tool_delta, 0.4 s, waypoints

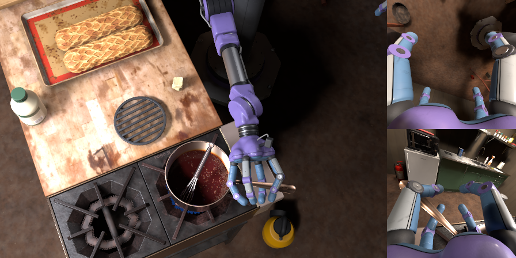R 217 1321 291, 11 18 -98, -89 45 -2, 61, tips 0 -40 179, 40 0 179, 0 40 179, -40 0 179. L 741 1251 899, 0 100 0, -99 0 -10, 195, tips 0 110 179, 110 0 179, 0 -110 179, -110 0 179. Camera 1494, 2 93 36, 100 -2 0

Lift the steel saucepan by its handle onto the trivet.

R498503505500499499486t500507500i491500500m500491500r508500500 L500500500500500500500
